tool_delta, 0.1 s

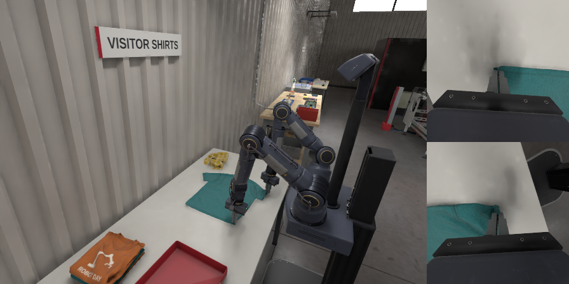R 387 856 1246, -1 100 1, 63 2 -78, 3. L 150 869 978, -2 100 1, -88 -2 48, 2. Base. Camera 889, 2 39 92, 100 -4 0

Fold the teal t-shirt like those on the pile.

R497493483502500497501 L500502493499500500498 B500500500
